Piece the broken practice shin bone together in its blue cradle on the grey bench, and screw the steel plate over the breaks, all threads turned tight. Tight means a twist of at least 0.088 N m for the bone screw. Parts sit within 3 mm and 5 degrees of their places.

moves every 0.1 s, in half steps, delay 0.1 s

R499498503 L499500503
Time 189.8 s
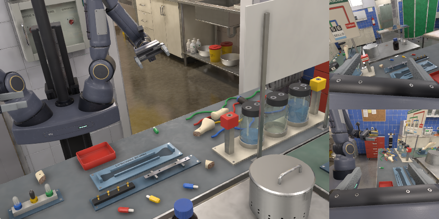C528 R375607490588511546547491412110e290558520 L481609563528508404407528475110e425539601

B502504502
B506513508
L504500500 B511525516
B515538523
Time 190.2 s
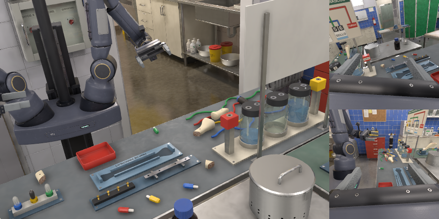C528 R377607490588511547548491412110e293557519 L482608564529508404407528475110e428539601

B519547529
B522554533
R503500501 B522556534
B523557535
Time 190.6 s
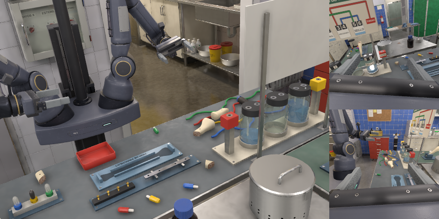C528 R412607490583511555556491418110e320557512 L509609574538508408410528466110e447539605

B521552533
B518545528
B514536522
B510524515
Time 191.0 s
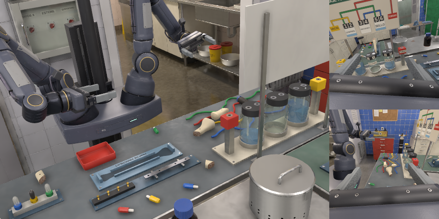C528 R446607494577511562563492423110e353558506 L535609587546508412414527458110e470539612

B505512508
hold
hold
hold
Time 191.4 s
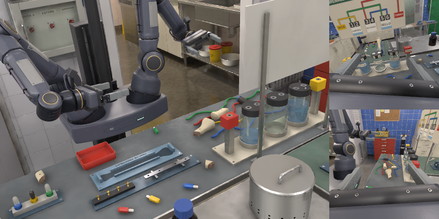C528 R452607495576511564565491424110e362557506 L539609590548508413415528456110e477539615

hold
L501500502
hold
hold
R521510521497500504460
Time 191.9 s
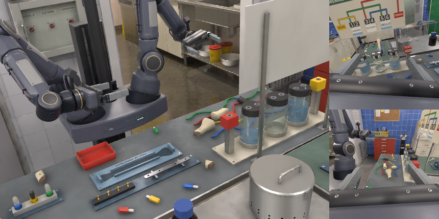C528 R452607495576511564565491424110e362558505 L539609590548508413415527456110e477539615

R548522543496500506460
R566530559495500507460
R574536566492500511460
R577540567491500513460
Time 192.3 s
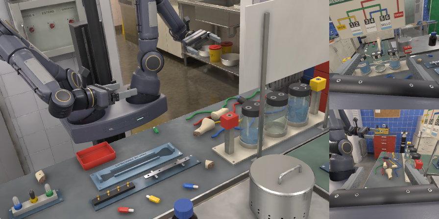C528 R461611503575515564565492425087e366557504 L539609590548508413415528456110e477539615

R581540570489500514473
R581540570489502514500
R579540571489502514500
R578540569489500514500
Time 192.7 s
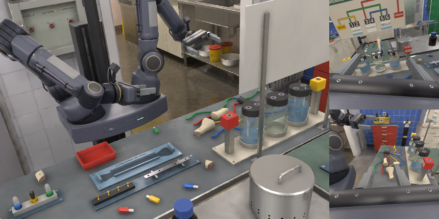C528 R477619515573526563566493425046e375558500 L539609590548508413415528456110e477539614

R579540571487500515500
R577538567487502515500
R577538567488502517500
R577540567488500517500
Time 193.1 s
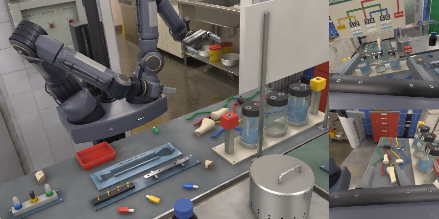C528 R494628530570539560567494426046e392560498 L539609590548508413415527456110e477539614

R580540568487500515500
R580540568487502515500
R580540568487502515500
R577538567487500515500
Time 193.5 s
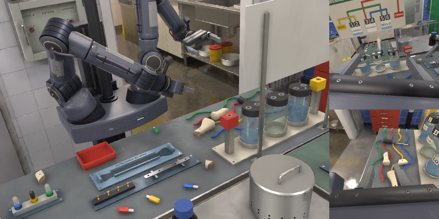C528 R514638546563553556568497426046e414561503 L539609590548508413415527456110e476539614

R576536565487500515500
R577538567487502515500
R576538565488502512500
R574542566490500512500
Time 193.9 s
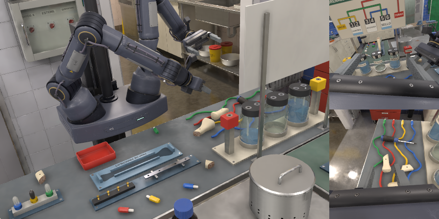C528 R531647561556565551568498427046e435562521 L539609590548508413415527456110e476539614

R570548562490500512500
R558562550492502511500
R543576537493502508500
R523576520495500507500
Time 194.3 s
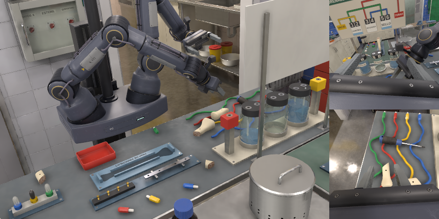C528 R547658574550574546568500427046e452572540 L539609590548508413415527456110e476539614

R508562507495500504500
R501536502
R500512500
hold
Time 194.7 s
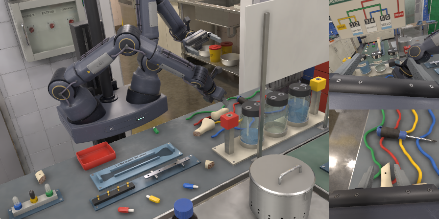C528 R550671577547577543568500427046e459581545 L539609590548508413415527456110e476539614

hold
hold
hold
R496496500
R494496501
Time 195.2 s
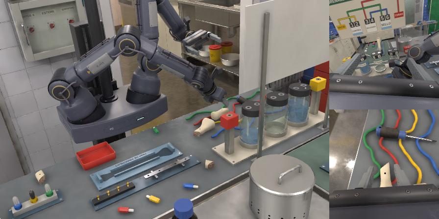C528 R551672576547577543568500427046e459581545 L539609590548508413415527456110e476539614

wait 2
R498498501
hold
R497508499
R497524499
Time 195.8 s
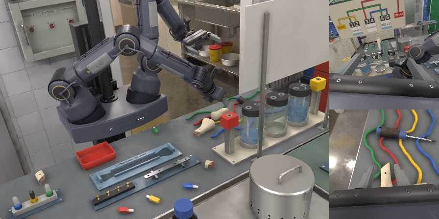C528 R550671577547577543568500427046e459581545 L539609590548508413415527456110e476539614

R499532498
R501530497
R499526498
R497522499
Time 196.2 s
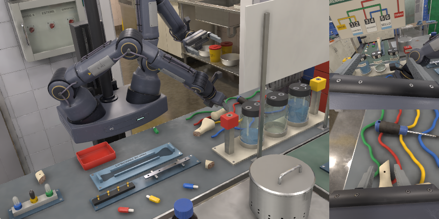C528 R550677576547577543568500427046e461585543 L539609590548508413415527456110e476539614

R496514502
hold
hold
R497498499
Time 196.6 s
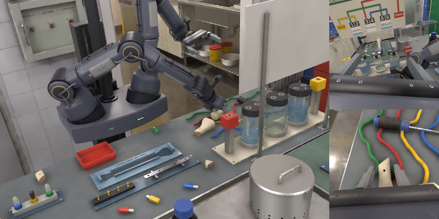C528 R550681576547577543568500427046e462587543 L539609590548508413415527456110e476539614

hold
R497498499502500499460
R498498501502500499460
R498498501500500500460
R498498501
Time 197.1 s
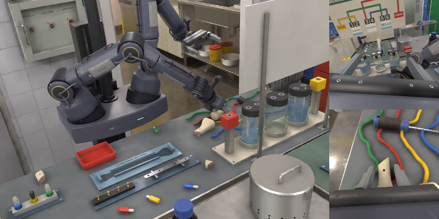C528 R550681576547576544568500427039e462587542 L539609590548508413415527456110e476539614

R497498499500500500469
hold
R498482501
R498450501
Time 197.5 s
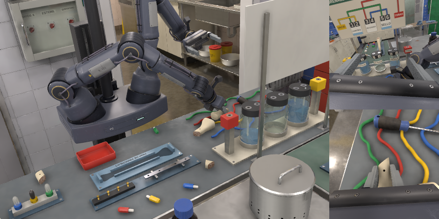C528 R550681576547577544568501427028e462587542 L539609590548508413415527456110e476539614

R494420496499502498500
R485400492
R468406476500502500500
R447430455501504502500
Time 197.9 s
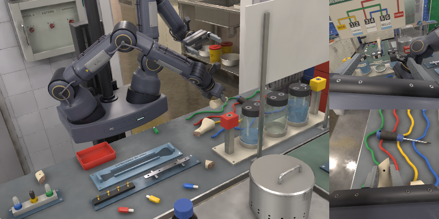C528 R549666575548576543567500426028e456577544 L539609590548508413415527456110e476539614

R430458438
R418480428500504500500
R413494427498504501500
R414500428498504501500
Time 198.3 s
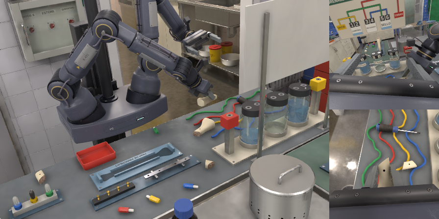C528 R533655561549576542565500424028e443564535 L539609590548508412415527456110e476539614

R412500425500504500500
R416500428501504502500
R412500425501504502500
R414500428500504500500
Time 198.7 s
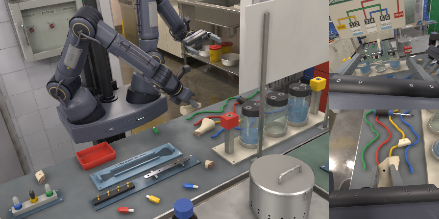C528 R514656545550577540562500422028e429557522 L539609590548508413415527456110e477539615

R413500427500504500500
R416500428500504500500
R416500428500504500500
R416500428500504500500
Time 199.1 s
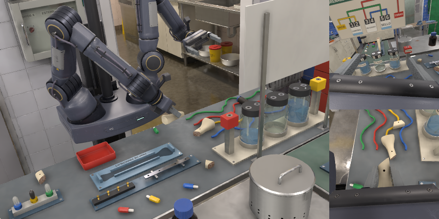C528 R496656529552576538559500420028e414554513 L539609590548508412415527456110e477539615

R416498428500506500500
R415498426
R417500429499504503500
R415500426499504503500
